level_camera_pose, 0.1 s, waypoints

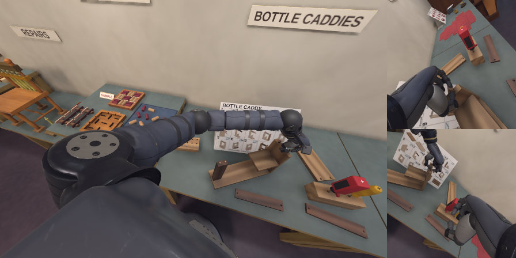R 545 412 11, 0 100 1, 20 -1 98, 7, tips 18 31 106, 18 63 108, 7 44 74, -10 40 66, -21 39 59. L 427 515 289, 0 100 0, -100 0 -4, 6, tips 17 -31 107, 18 -58 107, 7 -45 63, -10 -43 56, -22 -42 51. Base. Head 40 51. Camera 726, 0 77 63, 100 0 0
R636603253500600501520499598007t500500500i500500500m500500500r500500500l500500500 L607629322500600500400500496006t500500500i500500500m500500500r500500500l500500500 B500500500 E500500

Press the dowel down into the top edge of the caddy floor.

R636603253500600501519499598007t500500499i500499500m500500499 L607629322500600500400500496007t500500499i499496500m500501507r500501503l500501503 E495501
